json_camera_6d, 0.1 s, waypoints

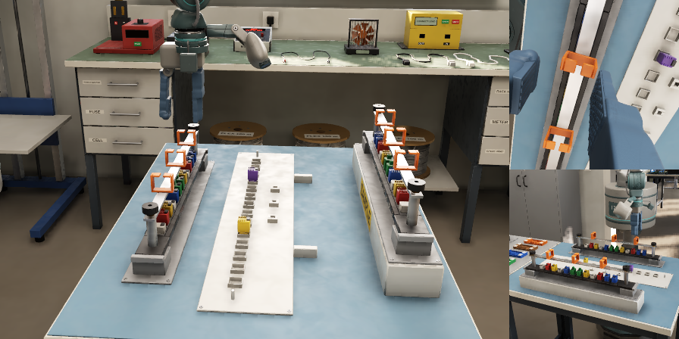R -126 -113 1196, 0 93 37, 100 3 -6, 49. Base. Camera 504, 1 -93 -38
{"arm": {"position": [-0.126, -0.113, 1.196], "rotation": [0.062, -0.372, 0.926, 0.998, 0.025, -0.057], "gripper": 0.049}, "base": [0.000, 0.000, 0.000]}

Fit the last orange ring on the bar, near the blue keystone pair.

{"arm": {"position": [-0.176, -0.157, 1.156], "rotation": [0.065, -0.376, 0.924, 0.998, 0.031, -0.058], "gripper": 0.049}, "base": [0.000, 0.000, 0.000]}
